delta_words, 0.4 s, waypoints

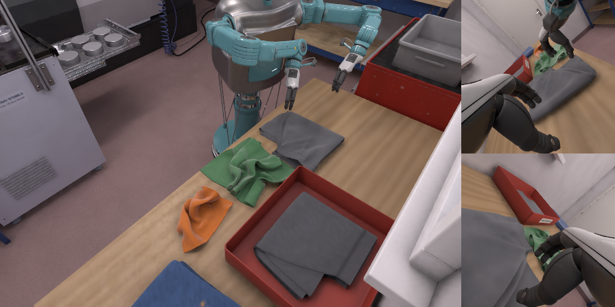R 252 745 975, -5 98 -20, -24 -20 -95, 64, tips 15 7 124, 21 86 125, 4 86 125. L 469 714 1056, -10 98 -14, 58 17 80, 65, tips 15 -7 125, 21 -87 126, 4 -87 125. Base. Camera 867, 0 74 68, 100 0 0

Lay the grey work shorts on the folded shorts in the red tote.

R right 22 down 14 away 15 tipaway 1 cw 6 tipright 1 close 1t500500500i500499500m500500500 L left 12 down 31 near 82 cw 3 tipright 1 close 6t500495500i500503500m500502500 B500500500
